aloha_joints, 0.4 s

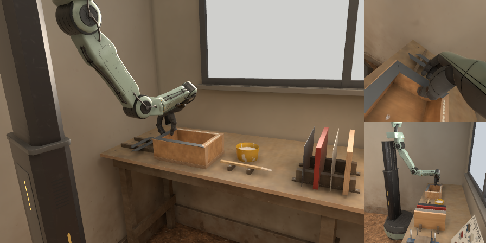R joints -6 26 72 39 -105 -90, 570 174 119, -6 1 -100, -26 97 2, 37, tips 20 28 148, 31 84 150, 8 84 149, -14 50 70. Torso joints 784. Base. Camera -380 -963 580, 66 70 -27, 72 -69 -6
[-0.106, 0.459, 1.262, 0.676, -1.827, -1.566, 0.32, 0.020, 0.028, 0.148, 0.031, 0.084, 0.150, 0.008, 0.084, 0.149, -0.014, 0.050, 0.070, 0.784, 0.000, 0.000, 0.000]

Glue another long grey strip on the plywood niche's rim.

[-0.108, 0.463, 1.320, 0.688, -1.874, -1.524, 0.32, 0.019, 0.028, 0.148, 0.031, 0.084, 0.150, 0.008, 0.085, 0.149, -0.014, 0.048, 0.079, 0.784, 0.000, 0.000, 0.000]
